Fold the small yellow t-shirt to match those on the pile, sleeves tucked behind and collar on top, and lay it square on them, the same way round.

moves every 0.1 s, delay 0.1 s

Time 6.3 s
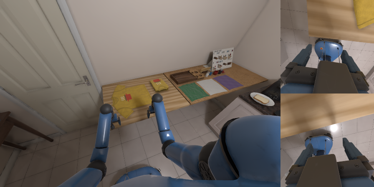C546 R527685358500600500597500526094e541650283 L442685335500600500596500526094e442649258

hold
B501500500
B504499500
L500500500 B507497501
B511495502
B514494502
B518492502
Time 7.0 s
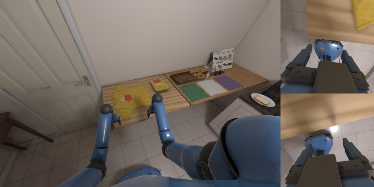C546 R527685359500600500597500526094e541650285 L442684335500600500596500526094e442650260

B521491502
B524490503
B526489503
B529488504
B531488504
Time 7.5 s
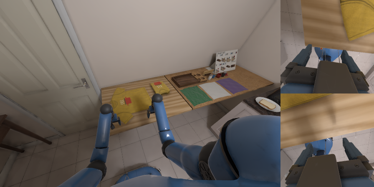C546 R527685358500600500597500526094e541650284 L442685335500600500596500526094e442650259

B532487504
B534486504
B535485504
B536485504
B536485504
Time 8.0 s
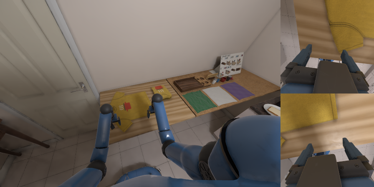C546 R527685358500600500597500526094e541650284 L442685335500600500596500526094e442649259

B536485504
B536485505
B536485505
B535486504
B533487504
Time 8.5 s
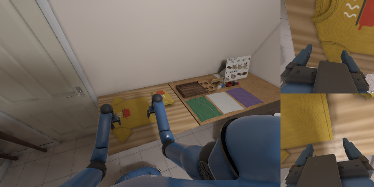C546 R527685358500600500597500526094e541650283 L442685335500600500596500526094e442649258

B531487504
B529487503
B527488503
B525490503
R500499499 B522491503
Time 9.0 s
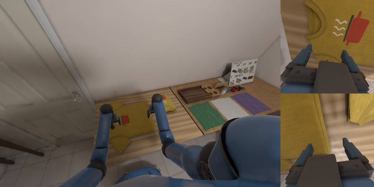C546 R527685358500600500597500526094e541650283 L442685335500600500596500526094e442649258

B519492502
B516494502
B513495502
B509496501
B505498500
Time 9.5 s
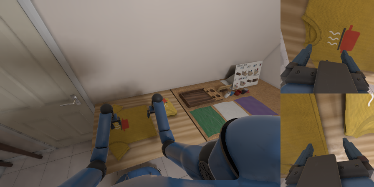C546 R527685358500600500597500526094e541650283 L442685335500600500596500526094e442649258

hold
hold
hold
hold
hold
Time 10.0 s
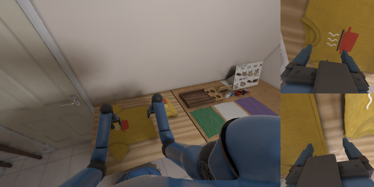C546 R527685358500600500597500526094e541650284 L442685335500600500596500526094e442649259

hold
R499501502500496500500 L498501502500504500500
R498502504500492500495 L496502503500508500495
R497502505500490500500 L495502504500510500500
R496503505500489500492 L495502505500511500492
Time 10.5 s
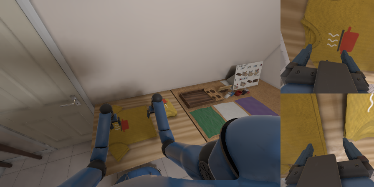C546 R527685359500600500595500532094e541650284 L441685335500600500598500520094e442649259

R495503506500488500500 L494503506500512500500
R496503507500487500491 L493504506500513500496
R496504507500486500500 L493504507500514500500
R495504507500485500496 L493504507500515500496
R494504508500484500500 L492503508500516500500
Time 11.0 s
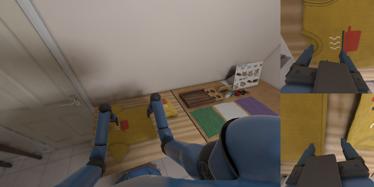C546 R525687363500600499585500553083e540649287 L438687339500600500600500496082e441648262

R495504508500483500496 L492504508500517500496
R495504509501483500500 L492505508501517500500
R495504509501483500496 L491504508501517500496
R494505508500483500500 L491504508500518500500
R494504509500482500495 L491504508500518500496
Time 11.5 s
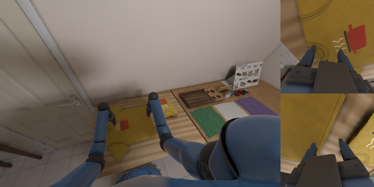C546 R522690367500600500563500578071e538647291 L433690343500600500594500465070e439647265

R494504509500482500500 L491505508500518500500
R495505509500482500496 L491505509500518500496
R494505509500482500500 L492505508500517500500
R494504509500483500496 L492504508500517500496
R495504509500483501500 L492504508501517500500
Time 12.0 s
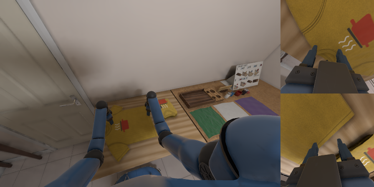C546 R518693372501600500533500594062e536645295 L428693348500600499576499435062e437644269

R495504508500483501496 L491504507501517500496
R495504507500484500500 L492504507500516501500
R495503508501485500497 L492503508500516501497
R496504507501486500500 L493504507500515500500
R496504507500486500500 L493503506500513500497
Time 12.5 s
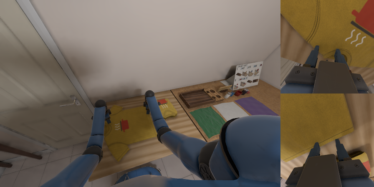C546 R515695377500600500502500600051e535642300 L424695352500600500551500414051e435642274

R496503506500487500500 L494503505500512500500
R496502506500489500495 L495503505500512500500
R497502505500490500500 L495502505500510500500
R497502504500492500500 L495501504501508500500
R498501502500495500500 L497501502501505500500
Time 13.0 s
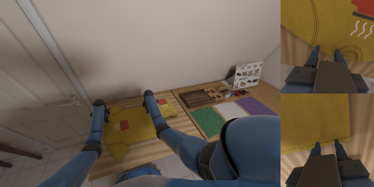C546 R513697381500600500478500598046e533640303 L420697356500600499530499405048e434639277

L500501500500502500497
L501500500500500500497
L501499500500500500497
hold
hold
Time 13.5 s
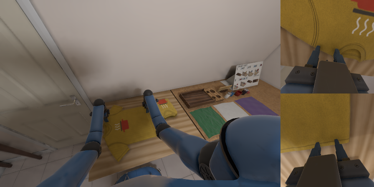C546 R513697381500600500474501597046e533639304 L420697356500600500525500403045e433639277

hold
R500503499 L500503499
R500506499 L500506499
R499508499 L501508499
R499509499 L501508500
R499508499 L501508500
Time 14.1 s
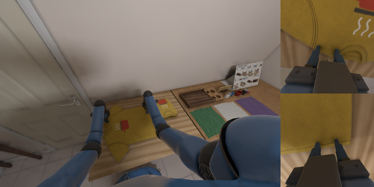C546 R513700381500600499474501597046e533639304 L420700356500600500526500403045e433639277

R499507499 L501507500
hold
hold
hold
hold
R500502500 L500502499
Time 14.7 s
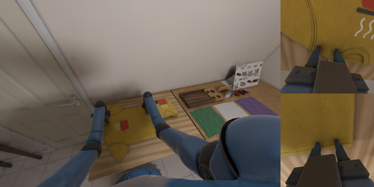C546 R512702381500600500474501597046e533639304 L420702356500600500526500403045e433639278

R500503500 L500503500
hold
hold
R500502500500500500492 L500502500500500500493
hold
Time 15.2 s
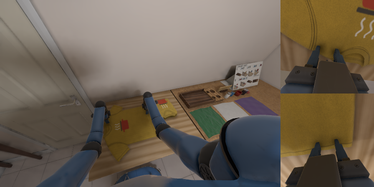C546 R512703381500600500474500597046e533639304 L420703356500600500526500403045e433639278

hold
R500502500500500500490 L500502500500500500504
hold
R500502500500500500510
hold
hold
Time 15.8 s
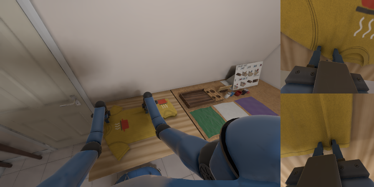C546 R512703381500600500474500597030e533640304 L420703357500600500526500403039e433639278

hold
hold
R500502499499500500491 L500502499499500500493
hold
R500502500500500500490
L500502500500500500504
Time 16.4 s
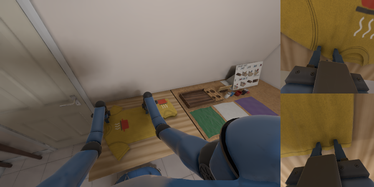C546 R512703381500600500474500597040e533639304 L420703356500600500526500403039e433639278

hold
R500502500500500500504
R500502500499500500497 L500502500500500500494
hold
hold
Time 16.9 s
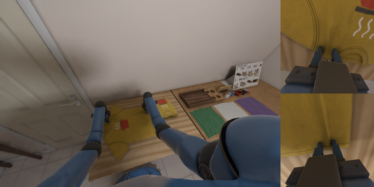C546 R512703381500600500474500597030e533639304 L420703356500600500526500403033e433639278

hold
hold
R500502500500500500500
hold
hold
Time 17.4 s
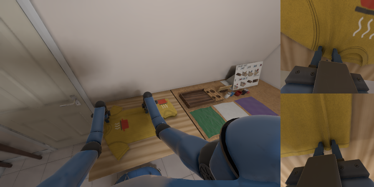C546 R512703381500600500474500597028e533639304 L420703356500600500526500403033e433639278

hold
hold
R500502499500500500492 L500502500500500500494
hold
hold
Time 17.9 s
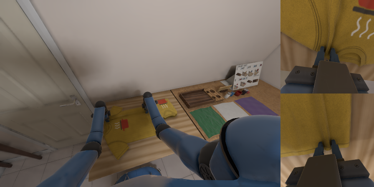C546 R512703381500600500474500597027e533639304 L420703356500600500526500403021e433639278

R500502500499500500504
hold
R500502500500500500500
R500502500500500500495 L500502500499500500494
hold
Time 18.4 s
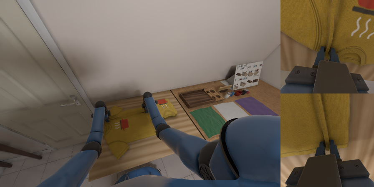C546 R512703381500600500474500597020e533639304 L420703356500600500526500403021e433639278

hold
hold
hold
hold
R500502500500500500493 L500502500500500500493
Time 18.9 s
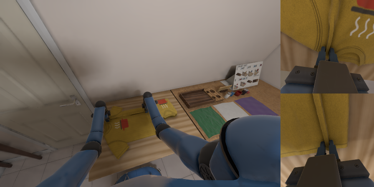C546 R512703381500600500474500597015e533639304 L420703356500600500526500403015e433639278

R500502500500500500493 L499502500500500500493
R501502499500500500495
L500502499
hold
R500502500
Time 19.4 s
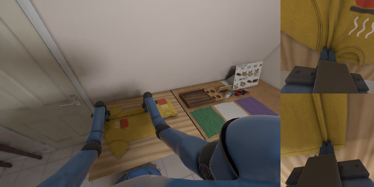C546 R512703381500600500474500597003e533640304 L420703356500600500525500403007e433639278

hold
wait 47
R501496498 L500496498
R501491496 L500491496
R501487496 L501487496500500500495
R501485495 L502485495
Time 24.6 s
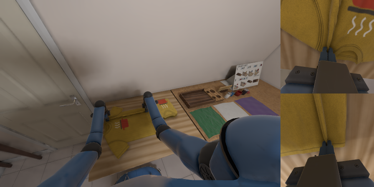C546 R513700379500600500474500597003e533640302 L420700355500600500526500403007e434639276

R502484493 L502484493
R502484492 L502484492
R503484491501500500500 L502484491501500500500
R503483490502500501500 L502483490502500501500
R503483488503500501500 L503483489503500501500
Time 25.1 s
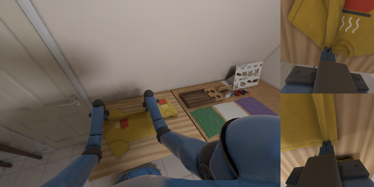C546 R514691376500600502474498597003e534643299 L422691351500600501525501403003e434642273

R503482487504500501500 L504482487504500501500
R504482486505500501500 L504482485505500501500
R504482485505500501500 L504482485506500502500
R504482484506500502500 L504482484506500502500
R504482484507500502500 L504482484506500502500
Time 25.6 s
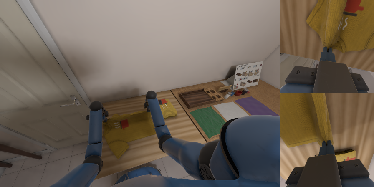C546 R516681368497599510474489596003e537647290 L424681344497599511525511404003e436647263

R505483484506500502500 L504483484506500501500
R504483484506500502500 L504483484506500501500
R504483485506500501500 L504483485506500502500
R504483485506500501500 L504483485506500502500
R504483485506500502500 L504483485506500502500
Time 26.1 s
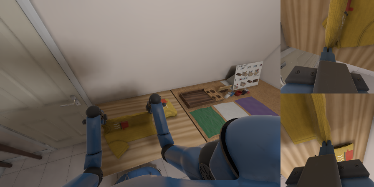C546 R518672360494597523475477594003e539652279 L426672335494597523525523406003e438651253

R504484485506500502500 L504484485506500502500
R504485485506500501500 L504485485507500501500
R504485486506500501500 L504486486507500501500
R503486487506500502500 L503486487506500502500
R503488488506500502500 L503487488505500502500
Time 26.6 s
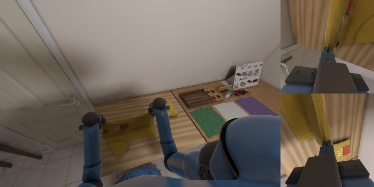C546 R520663351491594534476465591003e542654270 L428663327491593534524536410003e440654243

R503489489506500501500 L503489488505500501500
R503489489505500501500 L503490489505500501500
R503490490504500501500 L503491490504500501500
R502492492504500501500 L502492492504499501500
R501496495 L501495496
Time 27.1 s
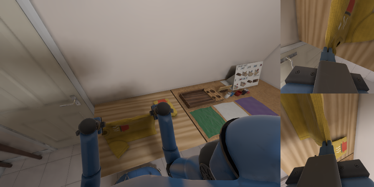C546 R522657346489590542477456587003e544655262 L430657321489590542523544413003e441655235

L500498499
hold
R500500501
hold
hold
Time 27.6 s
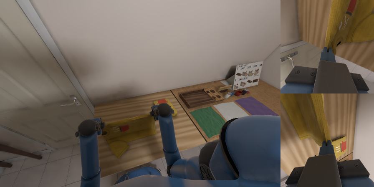C546 R522656345488589543477455586003e545655260 L430656320488589543524545414003e442655233

hold
hold
hold
R500505500 L500504500499500500500
R500509501498500500500 L500509501498500500500
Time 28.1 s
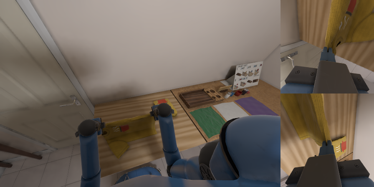C546 R522657345488589543477455586003e545655259 L430657320488590543523544414003e442655233

R500511501497500499500 L500512501498500499500
R500512501497500499500 L500512501497500499500
R499513502496500499500 L499512502496500499500
R499512503496500499500 L499512503496500499500
R499512504496500499500 L499512504496500499500
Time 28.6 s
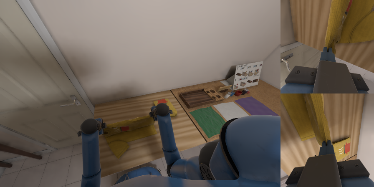C546 R522663346490592537476461589003e545655260 L430663321490592538524539411003e441655234

R499511506495500499500 L498512506495500499500
R498510509495500498500 L497511508494500498500
R497511511494500498500 L497511511494500498500
R496511514494500498500 L497511514494500499500
R496511516494500499500 L496510516494500499500
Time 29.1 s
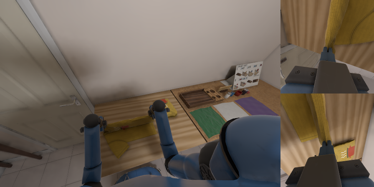C546 R520670350493596528475471592003e543655267 L428670326493596528525529408003e441654240

R495510517493500499500 L495510517493500498500
R495510518493500498500 L495511517493500498500
R496511518494500498500 L495511517494500498500
R496512516495500498500 L496511517495500498500
R496512515495500499500 L496512516495500499500
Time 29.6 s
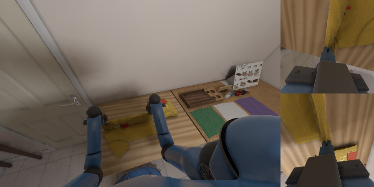C546 R518676360496599516474484595003e539652279 L426676335496599516526516405003e438651252

R496512515495500499500 L496512515495500499500
R496512515495500499500 L496512515495500499500
R496512515496500499500 L496512515496500499500
R496512515496500499500 L496512515496500499500
R496512515496500498500 L496512515496500499500
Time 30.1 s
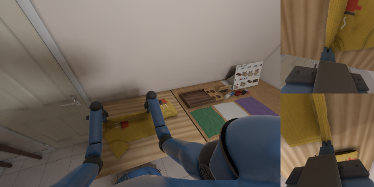C546 R515683368498600506474493596003e537648289 L423683344498600506526507404003e436647263

R496512515496500498500 L496512515496500499500
R496512515496500499500 L496512515496500499500
R496511515496500499500 L496511514496500499500
R497510515496500499500 L496510514496500499500
R497510514497500499500 L496509514497500499500
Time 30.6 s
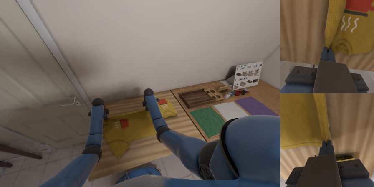C546 R513690377501600498474502596003e534642300 L421690352500600498526498403003e434641274

R496509513497500499500 L496509514497500499500
R496509512497500499500 L497509513497500499500
R497508512497500499500 L497508512497500499500
R497508512497500500500 L497508512497500499500
R497507512497500500500 L497508512497500499500
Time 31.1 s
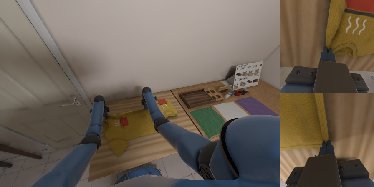C546 R511696384503600492474509596003e531634311 L419696360502600492526491404003e432633285

R497507511497500499500 L497507511498500500500
R497506510 L497506510498500500500
R498505509498500499500 L498505509498500499500
R499504507 L498503507498500499500
R499501504
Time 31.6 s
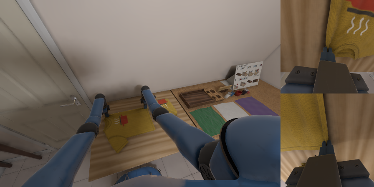C546 R510699390504599487474514596003e528622322 L418699365504599487526487404003e429621296

L500500501
hold
R500500499
R500500499499500500500
hold
